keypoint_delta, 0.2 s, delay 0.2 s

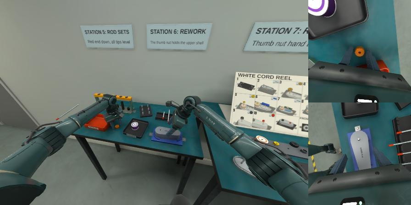R 85 444 413, -43 90 8, 19 0 98, 78. L -254 516 500, 0 100 0, -75 0 -66, 39. Base. Camera 530, 0 55 84, 100 0 0

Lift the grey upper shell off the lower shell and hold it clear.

R500540505 L500472500500500500500500500 B500500500
